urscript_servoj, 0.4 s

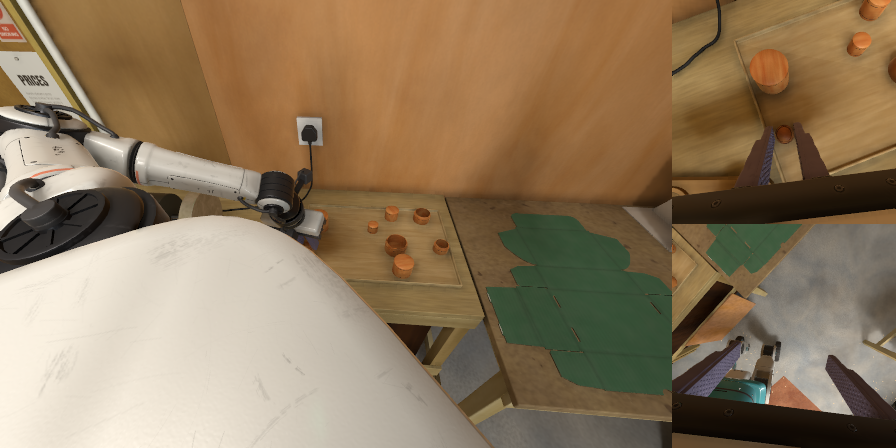R joints 156 33 -124 86 -39 103 -137, 389 -206 1276, 0 0 -100, 0 -100 0, 128. L joints 96 107 -126 127 -135 60 -104, 313 505 832, 31 24 -92, 64 -77 1, 30. Torso joints 384. Base. Head 57 44. Camera 115 69 1357, 39 60 -69, 84 -55 0
servoj([2.7200, 0.5701, -2.1580, 1.5084, -0.6817, 1.8032, -2.3861]) # right
rq_move(0) # right
servoj([1.6775, 1.8673, -2.1932, 2.2250, -2.3513, 1.0391, -1.8221]) # left
rq_move(196) # left
set_torso([0.384])
set_base([0.000, 0.000, 0.0000])
set_head([0.9899, 0.7674])

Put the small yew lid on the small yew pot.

servoj([2.7179, 0.5686, -2.1582, 1.5060, -0.6821, 1.8031, -2.3874]) # right
servoj([1.7013, 1.7631, -2.0332, 2.1537, -2.1109, 1.1502, -1.9550]) # left
rq_move(174) # left
set_base([0.000, 0.000, -0.0001])
